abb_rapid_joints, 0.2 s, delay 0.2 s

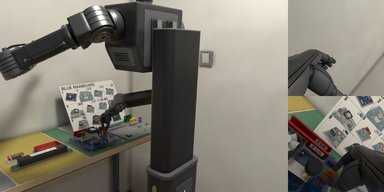R joints 5 25 -45 94 -15 -54 61, 445 -129 856, 9 0 -100, 99 -5 9, 6, tips 13 26 104, 13 53 105, 6 36 58, -9 34 51, -18 34 47. L joints 53 45 -63 89 17 28 134, 583 73 1306, -12 -98 17, -96 7 -27, 81, tips 13 10 103, 18 -89 104, 3 -89 105, -11 -90 102, -24 -88 86. Torso joints 924. Base. Camera -622 763 1330, 64 -74 -21, -75 -66 2
T_ROB_R: MoveAbsJ [5.3,25.3,-45.4,94.1,-14.7,-53.8,61.3], vmax, fine, tool0;
T_ROB_R: g_MoveTo 6.0;
T_ROB_R: Set_thumb [12.5,26.0,104.3];
T_ROB_R: Set_index [12.8,53.4,105.3];
T_ROB_R: Set_middle [5.7,35.9,58.3];
T_ROB_R: Set_ring [-8.8,34.5,51.2];
T_ROB_R: Set_little [-18.4,33.6,46.7];
T_ROB_L: MoveAbsJ [53.3,45.0,-62.6,89.5,17.2,27.8,134.0], vmax, fine, tool0;
T_ROB_L: g_MoveTo 80.6;
T_ROB_L: Set_thumb [12.7,10.3,103.3];
T_ROB_L: Set_index [17.7,-89.0,104.3];
T_ROB_L: Set_middle [3.3,-89.5,105.3];
T_ROB_L: Set_ring [-10.6,-90.1,102.1];
T_ROB_L: Set_little [-23.6,-87.9,85.7];
Set_torso [924.3];
Set_base [0.0,0.0,0.0];

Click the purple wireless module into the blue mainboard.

T_ROB_R: MoveAbsJ [4.7,35.7,-42.0,102.5,-5.4,-54.0,58.1], vmax, fine, tool0;
T_ROB_R: g_MoveTo 7.9;
T_ROB_R: Set_thumb [12.6,24.8,104.7];
T_ROB_R: Set_index [12.8,53.5,105.3];
T_ROB_R: Set_middle [5.7,37.0,61.2];
T_ROB_R: Set_ring [-7.8,32.9,53.5];
T_ROB_R: Set_little [-17.5,32.3,49.1];
T_ROB_L: MoveAbsJ [53.3,45.0,-62.6,89.5,17.2,27.7,134.0], vmax, fine, tool0;
Set_base [0.1,0.0,0.0];
